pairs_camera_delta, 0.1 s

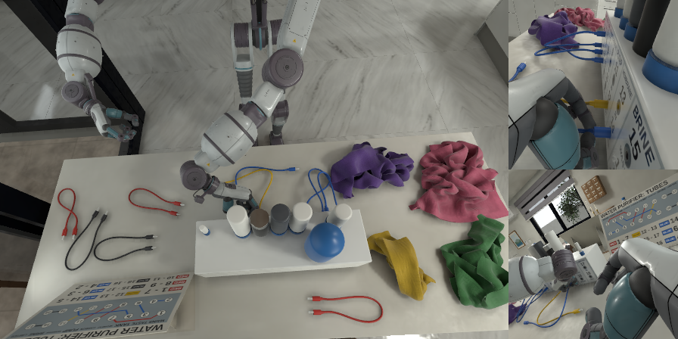R -423 -146 966, 92 19 33, 4 81 -58, 11, tips 24 36 133, 26 81 135, 9 54 93. L -33 179 962, 23 85 46, -94 32 -11, 0, tips 20 -47 132, 28 -68 134, 9 -56 78. Base. Camera 970, -5 -43 -90

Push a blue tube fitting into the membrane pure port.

R: position x=+0 y=+1 z=+1 rotation rx=+0.1 ry=+0.0 rz=+0.0 thumb thumb_x=+0 thumb_y=+0 thumb_z=+0 index index_x=+0 index_y=+0 index_z=+0 middle middle_x=+0 middle_y=+0 middle_z=+0 | L: position x=+0 y=+5 z=-3 rotation rx=-0.2 ry=+0.2 rz=+0.1 thumb thumb_x=+8 thumb_y=-20 thumb_z=-12 index index_x=+4 index_y=+21 index_z=-13 | base forward=+0 left=+0 turn_left=+0.0
